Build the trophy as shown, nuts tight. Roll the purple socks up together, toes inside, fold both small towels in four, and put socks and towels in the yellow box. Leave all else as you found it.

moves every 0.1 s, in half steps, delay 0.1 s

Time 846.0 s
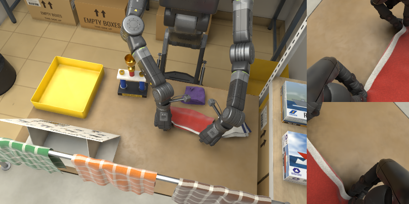C558 R517789404508593536498536407000t515536625i524550626m506550625r490543556l478542551e476706473 L560789389507593537576471559000t514461625i521455623m506448625r490457556l478458551e597725457

hold
R500490502498502500500 L501494504498500499500
R501482504496502501500 L501486504494500499500
R499472504492500502500e477472497 L501476506492500502500
R498466507488500503500 L499466506488500503500
R499456506484500504500 L500456508486500503500
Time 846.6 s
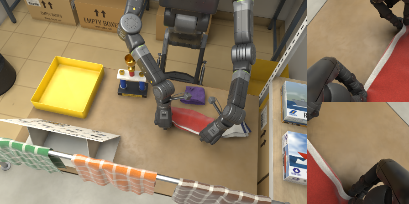C558 R517786404507594532497533405000t515536625i524550626m506550625r490543556l478542551e474703473 L560786389506594533576474560000t515461625i521455623m506449625r490457556l478458551e600728459

R499448506483500504500 L500450508483500504500
R499444506480500503500 L499444506481500505500
R499442506478500503500 L499442506479500505500
R497442505477500506500e474454502 L499442504477500506500
R499442504475500506500e476456504 L499444504473500507500
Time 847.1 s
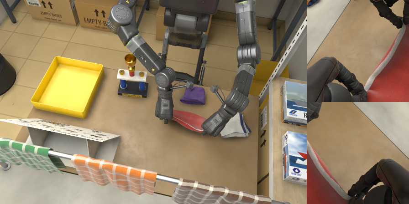C558 R517774404504599516496516401000t515536625i524550626m506550625r490543556l478542551e465692473 L560774389503599517577487563000t514461625i521455623m506448625r490457556l478458551e609734464

R499446502474500504500e482462502 L500446502473500507500
R499454502476500504500 L499452502477500506500
R499460502479500505500 L499458502481500505500
R499468502483500504500 L497468503484500502500
R499478502488500503500 L499478502488500501500
